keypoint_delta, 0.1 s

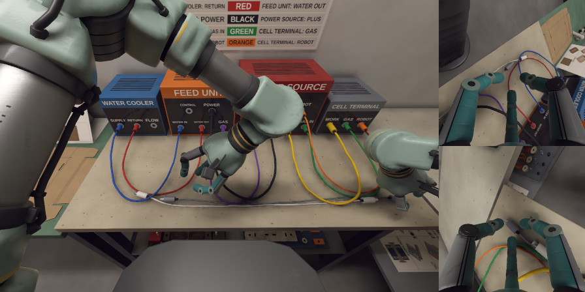R 523 464 266, 64 76 -5, -76 64 6, 33, tips 0 -25 147, 21 12 147, -22 12 147. L -60 360 258, -65 76 0, -76 -65 -1, 33, tips 0 25 147, 21 -12 146, -21 -12 147. Base. Head 0 45. Camera 529, 0 71 71, 100 0 0

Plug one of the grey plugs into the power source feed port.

R510515511493506500510492499t500504499i496498499m504498499 L500500500i500500500m500500500 B500500500
